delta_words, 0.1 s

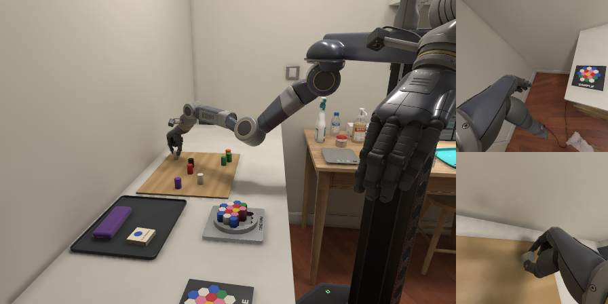R -245 477 1311, 0 100 0, -79 0 62, 10, tips 15 28 124, 15 62 126, 7 44 74, -10 41 66, -21 39 60. L 213 169 374, 0 100 0, 79 0 62, 96, tips 15 12 123, 21 -106 124, 4 -106 125, -13 -107 122, -28 -104 102. Base. Camera 522, 0 34 94, 100 1 0

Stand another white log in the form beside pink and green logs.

R right 0 close 10t501511497i502490496m500500497r500500497l500500497 L tipaway 0 B500500500
